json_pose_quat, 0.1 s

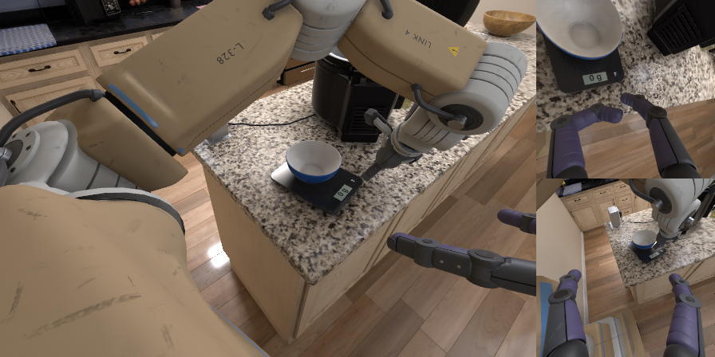R 294 60 332, 18 82 -54, 93 -32 -18, 126, tips 0 -74 146, 0 74 147. L 533 261 149, 41 40 -82, 90 -2 44, 0, tips 0 0 146, 0 -11 108. Camera 67 64 533, 43 56 -70, 79 -61 0
{"right": {"position": [0.294, 0.060, 0.332], "rotation": [0.340, -0.737, -0.474, -0.341], "gripper": 0.126, "thumb": [0.000, -0.074, 0.146], "index": [0.000, 0.074, 0.147]}, "left": {"position": [0.533, 0.261, 0.149], "rotation": [0.016, 0.648, 0.700, 0.300], "gripper": 0.000, "thumb": [0.000, 0.000, 0.146], "index": [0.000, -0.011, 0.108]}}

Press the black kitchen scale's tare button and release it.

{"right": {"rotation": [0.339, -0.737, -0.474, -0.342]}, "left": {"rotation": [0.015, 0.648, 0.700, 0.300], "thumb": [0.000, 0.000, 0.147], "index": [0.000, -0.012, 0.109]}}
